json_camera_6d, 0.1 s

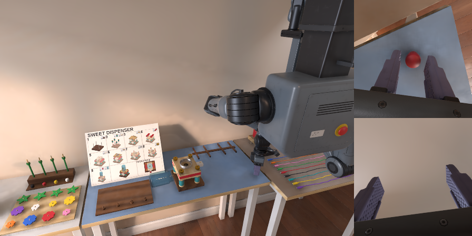R 607 -225 1260, -28 -67 69, -86 50 14, 94. L 464 307 1192, 2 90 44, -34 43 -84, 37. Base. Camera 845, -2 -90 -44
{"right": {"position": [0.607, -0.225, 1.260], "rotation": [0.437, 0.547, 0.714, -0.856, 0.498, 0.142], "gripper": 0.094}, "left": {"position": [0.464, 0.307, 1.192], "rotation": [0.941, 0.133, -0.310, -0.337, 0.425, -0.840], "gripper": 0.037}, "base": [0.000, 0.000, 0.000]}

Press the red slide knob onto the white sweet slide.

{"right": {"position": [0.607, -0.225, 1.260], "rotation": [0.436, 0.547, 0.714, -0.856, 0.498, 0.142], "gripper": 0.094}, "left": {"position": [0.465, 0.314, 1.196], "rotation": [0.941, 0.131, -0.310, -0.336, 0.426, -0.840], "gripper": 0.037}, "base": [0.000, 0.000, 0.000]}
